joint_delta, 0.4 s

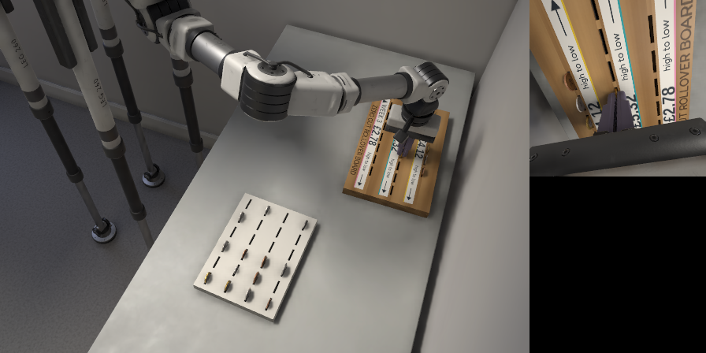R joints 26 98 -106 85 -79 74 136, 799 144 39, 0 1 -100, -98 -18 0, 2. Torso joints 609. Base. Camera 897 -682 978, -30 51 -81, 86 51 0

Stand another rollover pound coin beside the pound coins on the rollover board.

R500500500500500500500514 B500500500
